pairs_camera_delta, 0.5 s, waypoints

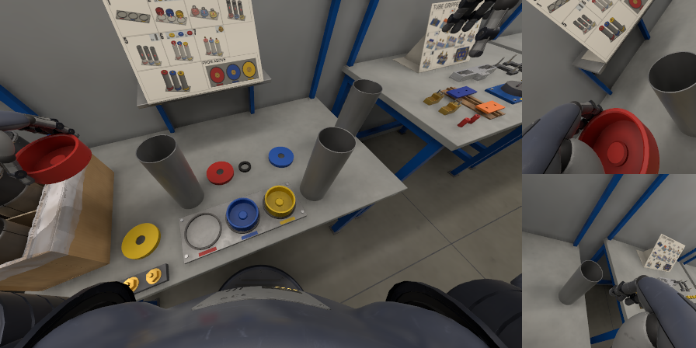R 359 -245 308, 0 57 82, 26 -79 55, 96, tips 15 -12 123, 21 106 124, 4 106 125, -13 107 122, -28 104 102. L -459 -38 381, -1 57 82, -9 82 -57, 96, tips 15 14 121, 21 -113 119, 4 -111 124, -12 -107 122, -28 -104 103. Base. Head 0 55. Camera 1345, 0 -57 -82

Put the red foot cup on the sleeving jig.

R: position x=+1 y=+0 z=+1 thumb thumb_x=+0 thumb_y=+0 thumb_z=+0 | L: position x=+35 y=+109 z=+53 rotation rx=-0.3 ry=+10.9 rz=+15.7 thumb thumb_x=-2 thumb_y=-7 thumb_z=+2 index index_x=-1 index_y=+7 index_z=+2 middle middle_x=+0 middle_y=+11 middle_z=+1 ring ring_x=+0 ring_y=+2 ring_z=+0 little little_x=+0 little_y=-1 little_z=-1 | base forward=+0 left=+0 turn_left=+0.0
